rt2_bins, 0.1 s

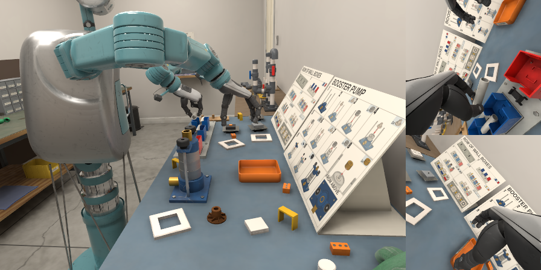R 517 -262 153, 0 0 -100, 100 0 0, 85, tips 15 -3 124, 21 97 125, 4 96 125. L 418 -12 130, 16 42 -90, -96 29 -4, 6, tips 17 -32 124, 15 -61 125, 7 -45 62. Base. Camera 241 -1037 382, 19 93 -31, 97 -22 -7

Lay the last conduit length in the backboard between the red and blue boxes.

0 128 128 128 128 128 128 29 128 128 128 128 128 128 128 128 128 126 125 119 136 127 126 255 128 128 128 128 128 128 128 128 128 128 128 128
